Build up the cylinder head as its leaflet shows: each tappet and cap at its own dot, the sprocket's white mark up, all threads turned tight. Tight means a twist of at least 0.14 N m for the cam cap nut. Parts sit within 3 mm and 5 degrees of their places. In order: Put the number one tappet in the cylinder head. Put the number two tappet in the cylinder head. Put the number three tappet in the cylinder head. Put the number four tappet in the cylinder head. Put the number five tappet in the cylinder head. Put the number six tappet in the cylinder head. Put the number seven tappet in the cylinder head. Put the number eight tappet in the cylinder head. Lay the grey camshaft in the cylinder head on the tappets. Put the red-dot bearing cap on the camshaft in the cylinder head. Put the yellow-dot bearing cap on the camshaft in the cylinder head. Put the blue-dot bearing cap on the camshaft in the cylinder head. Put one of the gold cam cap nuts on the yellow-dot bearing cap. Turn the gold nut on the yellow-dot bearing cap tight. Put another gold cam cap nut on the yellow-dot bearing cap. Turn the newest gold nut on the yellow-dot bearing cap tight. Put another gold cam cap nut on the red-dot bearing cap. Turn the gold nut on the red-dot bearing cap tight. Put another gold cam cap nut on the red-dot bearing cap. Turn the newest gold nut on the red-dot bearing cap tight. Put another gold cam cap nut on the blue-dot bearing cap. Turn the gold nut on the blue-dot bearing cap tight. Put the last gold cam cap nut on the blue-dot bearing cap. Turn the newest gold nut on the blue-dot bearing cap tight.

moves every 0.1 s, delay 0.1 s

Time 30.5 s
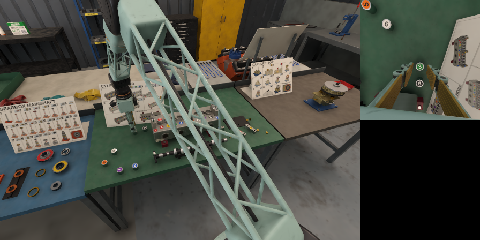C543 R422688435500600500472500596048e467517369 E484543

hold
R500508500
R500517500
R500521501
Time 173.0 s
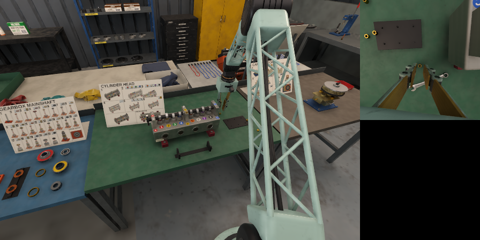C543 R577691486500600500400500490024e565528399 E484543

R500512500
R500516500
R500517500
R501514501
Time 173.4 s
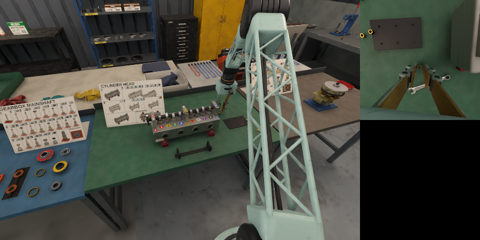C543 R577697486500600500400500490024e565531401 E484543

R501512501
R500508500
R500504500500500500476
R500501500
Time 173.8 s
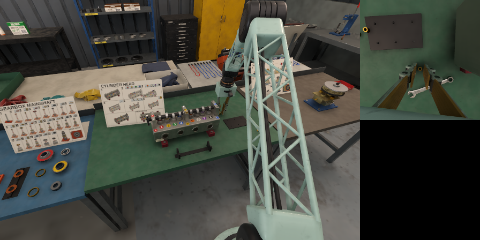C543 R577701486500600500400500490024e566534402 E484543

hold
hold
hold
hold
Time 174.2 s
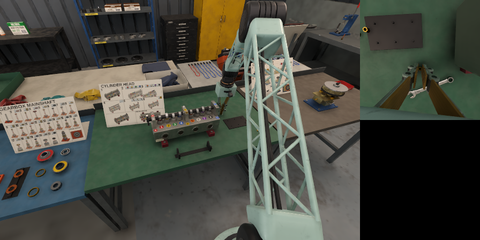C543 R577701486500600500400500490012e566534402 E484543

R500498500
R500490500500498500500
R499479500500494500500
R497464498500483500500
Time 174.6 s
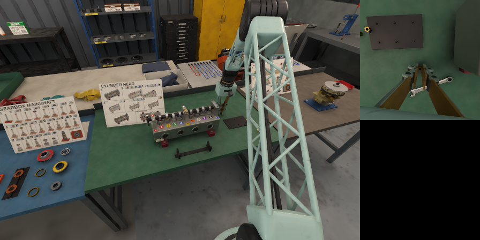C543 R577698486500600500401500488012e565533401 E484543

R494454496500472500500
R489446494499465500500
R485445492498462500500
R481446489498461500500
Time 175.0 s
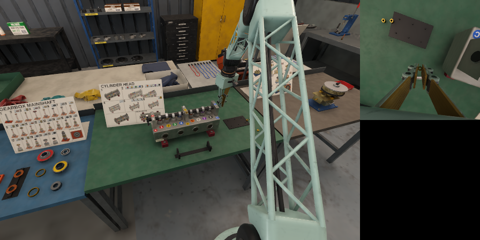C543 R572675483500600501419501441012e562515391 E484543

R478446488498461500500
R473449486498461500500
R468454484498461500500
R462461480498461500500
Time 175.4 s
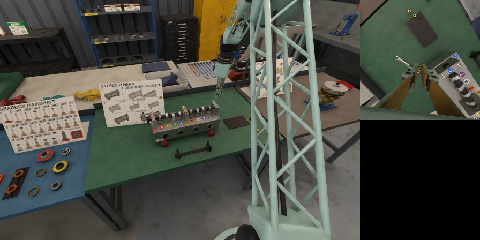C543 R561653477501600502465502406012e554499380 E484543

R456469476498460500500
R451481474498461500500
R449490473498461501500
R447499473498461501500
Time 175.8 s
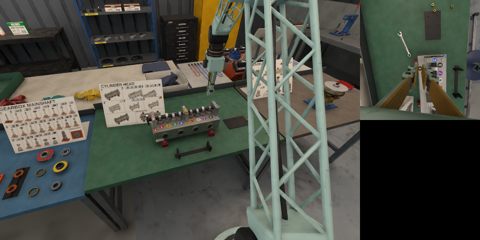C543 R541643467501600502523502403012e543488371 E484543

R447504472498460501500
R447507471498460501500
R448507472498461501500
R451507474499464501500
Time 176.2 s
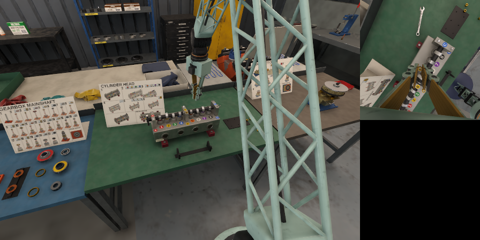C543 R522645456501600501569500427012e534485366 E484543

R456509476499467501500
R468511482499475501500
R481510489498483501500
R491507496498492502500
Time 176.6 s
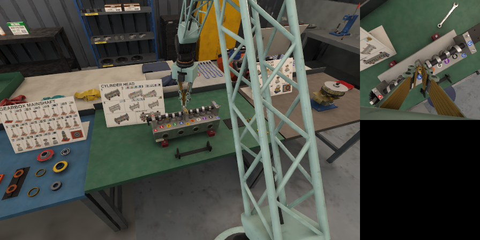C543 R505649447501600501594499466012e522483363 E484543

hold
R501500500500500501500
hold
R500500500
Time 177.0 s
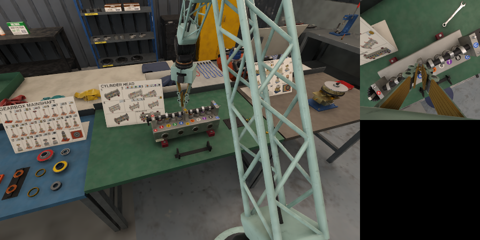C543 R504650446500600500595500468012e522484363 E484543

R500501503
R501501505
R502500506
R502500506
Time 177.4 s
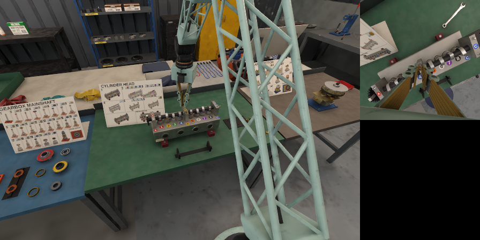C543 R504650448500600500595500467012e523484364 E484543

R502502503
R501504501
R500504500
R500503500
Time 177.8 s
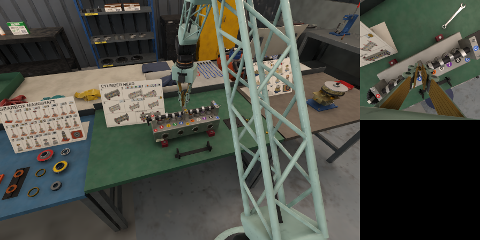C543 R505651449500600500595500467012e523485365 E484543

R500504500
R500504500500503500500
R500503500500517500500
R500501500500533500500
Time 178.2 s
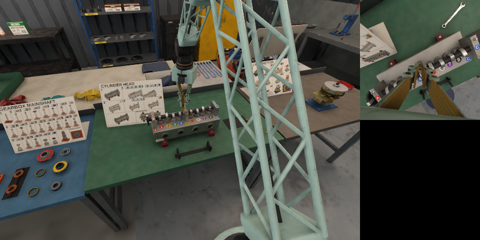C543 R505653449500600500591500458012e523486366 E484543

R500501500500540500500
R500501500500541500500
R500501500500541500500
R500501500500541500500
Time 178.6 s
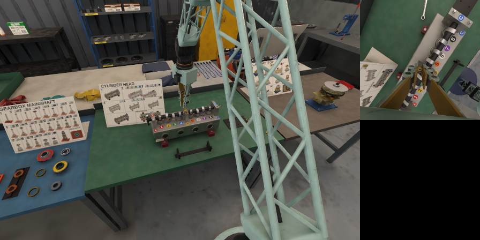C543 R505653449500600500556500417012e523486366 E484543

R500501500500541500500
R500501500500541500500
R500501500500541500500
R500501500500541500500
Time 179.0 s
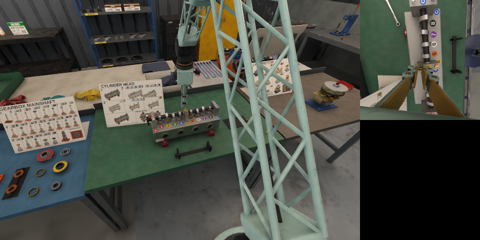C543 R505653449500600500497500400012e523486366 E484543

R500501500500541500500
R500501500500541500500
R500501500500541500500
R500501500500541500500
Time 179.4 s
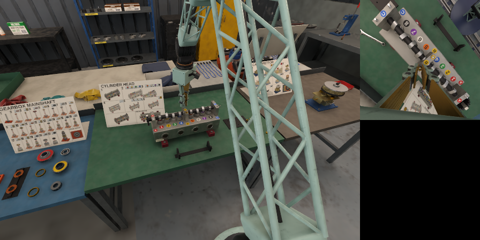C543 R505653449500600500440500420012e523486366 E484543

R500501500500541500500
R500501500500541500500
R500501500500541500500
R500501500500541500500
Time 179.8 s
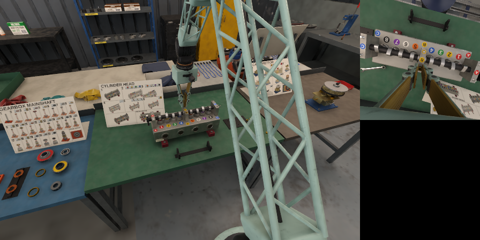C543 R505653449500600500404500471012e523486366 E484543

R500501500500541500500
R500501500500541500500
R500501500500541500500
R500501500500541500500
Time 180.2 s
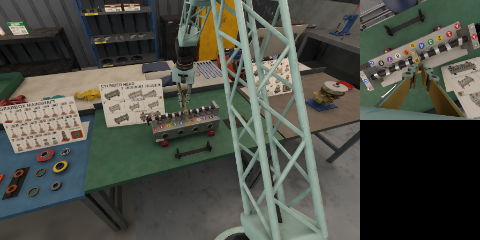C543 R505653449500600500408500539012e523486366 E484543

R500501500500541500500
R500501500500541500500
R500501500500541500500
R500501500500541500500
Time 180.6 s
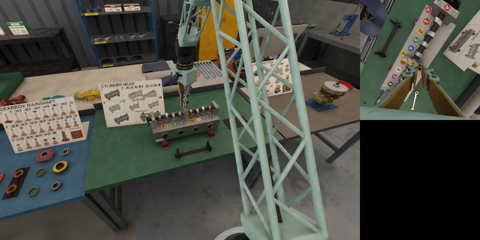C543 R505653449500600500442500581012e523486366 E484543

R500501500500541500500
R500501500500541500500
R500501500500541500500
R500501500500541500500
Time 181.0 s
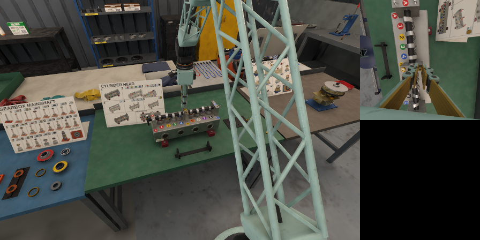C543 R505653449500600500508500600012e523486366 E484543

R500501500500541500500
R500501500500541500500
R500501500500541500500
R500501500500533500500
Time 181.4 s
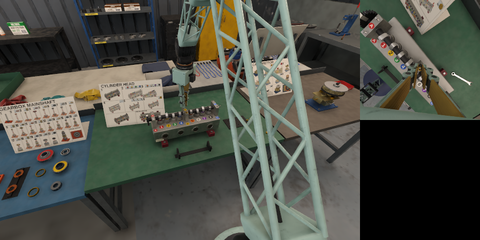C543 R505653449500600500559500581012e523486366 E484543

R500501500500517500500
hold
hold
R500501500500499500510
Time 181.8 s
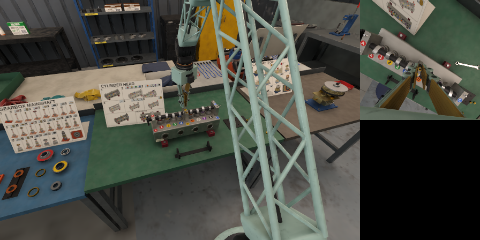C543 R505653449500600500576500565012e523486366 E484543

R500501500500499500507
hold
hold
R500500500500498500500
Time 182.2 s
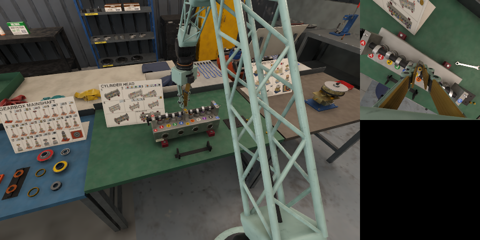C543 R505653449500600500575500566019e523486366 E484543

R500500500500484500500
R500500500500468500500
R500500500500460500500
R500500500500459500500
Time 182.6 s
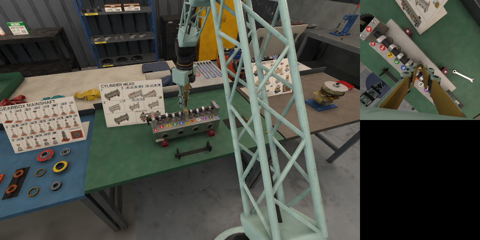C543 R505653449500600500544500590019e523486366 E484543

R500500500500459500500
R500499500500459500500
R500500500500459500500
R500500500500459500500
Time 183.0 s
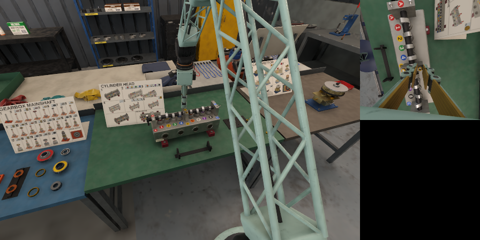C543 R505653449500600500484500599019e523486366 E484543

R500500500499459500500
R500500500499458500500
R500500501500458500500
R500500500500459500500
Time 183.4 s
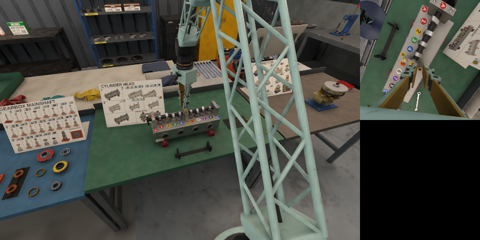C543 R505653449500600500429500570019e523486366 E484543

R500500500500459500500
R500500500500459500500
R500500500500459500500
R500500500500459500500
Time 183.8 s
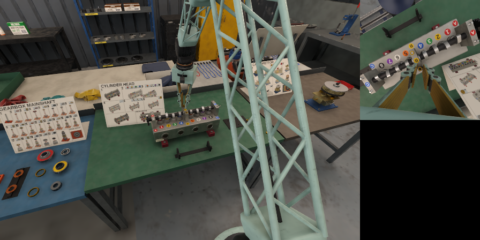C543 R505653449500600500403500524019e523486366 E484543

R500500500500459500500
R500500499500459500500
R500500500500459500500
R500500500500459500500
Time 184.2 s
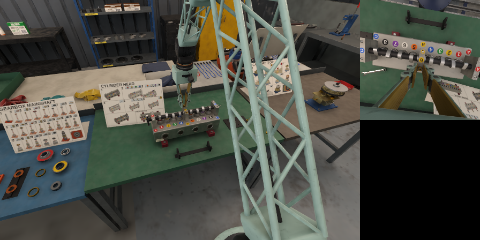C543 R505653449500600500407500462019e523486366 E484543

R500500500500459500500
R500500500500459500500
R500500500500459500500
R500500500500459500500
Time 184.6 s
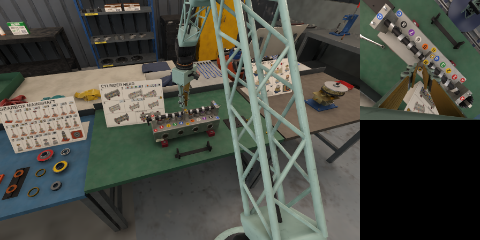C543 R505653449500600500447500415019e523486366 E484543

R500499500500459500500
R500500500500459500500
R500500500500459500500
R500500500500459500500
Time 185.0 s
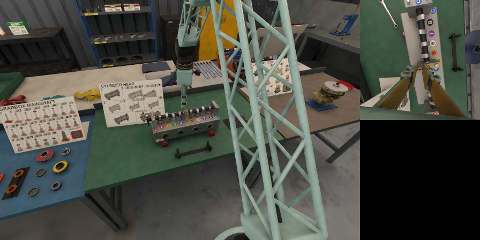C543 R505653449500600500506500400019e523486366 E484543

R500500500500459500500
R500500500500459500500
R500500500500459500500
R500500500500459500500
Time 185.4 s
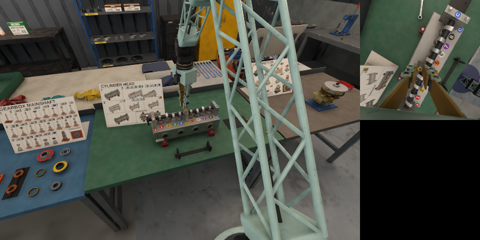C543 R505653449500600500563500423019e523486366 E484543

R500500500500459500500
R500500500500465500481
R500500500500481500500
hold
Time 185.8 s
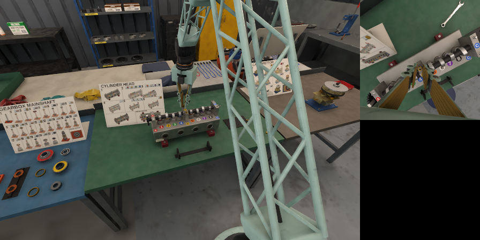C543 R505653449500600500595500468013e523486366 E484543

hold
hold
hold
R500500500500506500500
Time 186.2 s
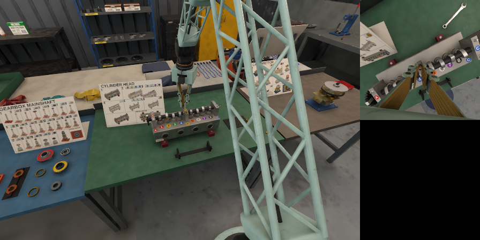C543 R505653449500600500595500467012e523486366 E484543

R500500500500522500500
R500500500500536500500
R500500500500540500500
R500500500500541500500
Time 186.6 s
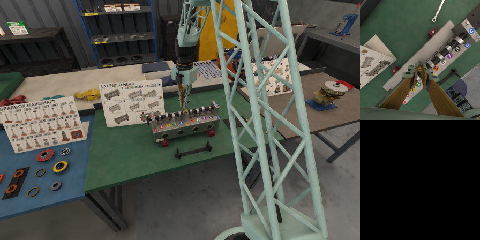C543 R505653449500600500571500430012e523486366 E484543

R500500500500541500500
R500500500500541500500
R500500500500541500500
R500500500500541500500
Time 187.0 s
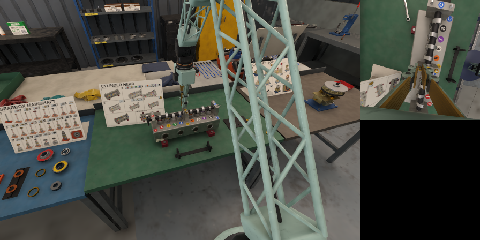C543 R505653449500600500517500401012e522486366 E484543

R500500500500541500500
R500500500500541500500
R500500500500540500500
R500500500500541500500
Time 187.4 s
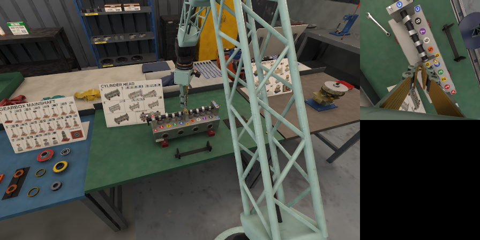C543 R505653449500600500457500410012e522486366 E484543

R500500500500541500500
R500500500500541500500
R500500500500541500500
R500500500500541500500
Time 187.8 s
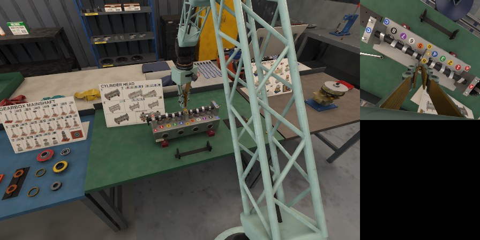C543 R505653449500600500412500452012e523486366 E484543

R500500500500540500500
R500500500500541500500
R500500500500541500500
R500500500500541500500
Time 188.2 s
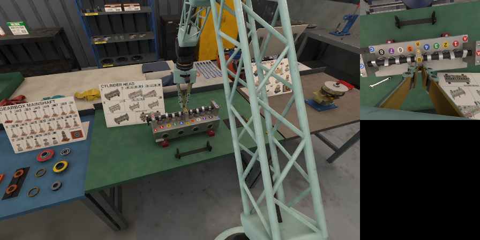C543 R505653449500600500400500504012e523486366 E484543

R500500500500540500500
R500500500500541500500
R500500500500541500500
R500500500500541500500
